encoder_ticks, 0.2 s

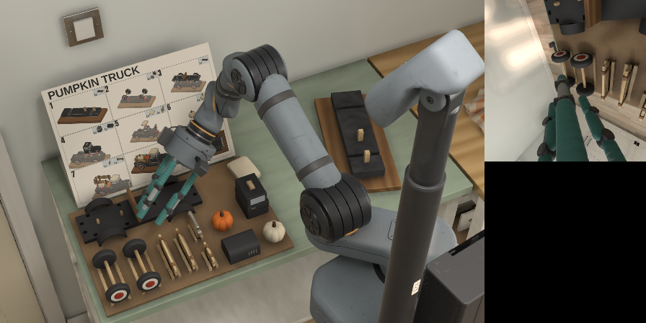R joints -38 40 55 94 39 73 -92, 554 308 149, -12 76 -64, 38 -56 -74, 48. Torso joints 828. Base. Camera -516 731 1519, 58 -36 -73, -55 -83 -2
1613,2507,2678,3117,2493,2874,1000,48,828,0,0,2048

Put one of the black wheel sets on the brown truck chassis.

1572,2569,2684,3186,2615,2830,1013,48,828,0,0,2048
